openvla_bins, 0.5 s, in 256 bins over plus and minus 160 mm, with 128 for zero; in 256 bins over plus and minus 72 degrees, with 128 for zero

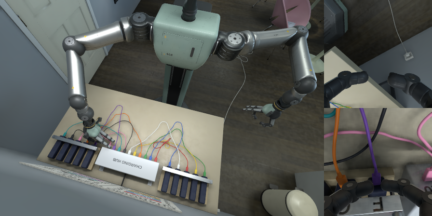R -404 208 905, -7 77 64, 98 17 -10, 9, tips 0 -15 129, 23 104 128, 0 12 131, -23 104 128. L 593 82 922, -23 58 78, 59 72 -36, 25, tips 0 22 129, 23 -102 129, 0 -21 131, -23 -103 129. Base. Camera 966, 5 -46 -89

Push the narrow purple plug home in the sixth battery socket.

128 88 95 131 123 119 51 128 122 128 128 127 129 128 135 128 128 127 129 128 128 128 128 128 128 52 128 128 128 128 128 128 128 128 128 128 128 128 128 128 128
